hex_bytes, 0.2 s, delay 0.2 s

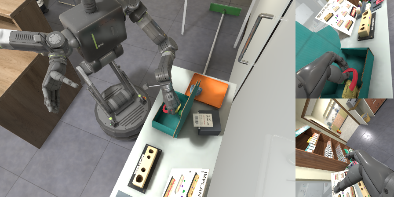R -325 614 375, 65 10 -76, -73 36 -58, 96, tips 15 -12 123, 21 106 124, 4 106 125, -13 107 122, -28 104 102. L 64 1047 534, 8 100 -2, -32 4 95, 7, tips 15 -34 125, 24 -56 125, 6 -56 125, -10 -42 56, -22 -42 51. Base. Camera 1135, -5 86 51, 100 5 0

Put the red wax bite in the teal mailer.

80080080080080080000080080080080080080080080080080080080080080080081281490E800800800FFF800800800800800800800800800800800800800800800800800800
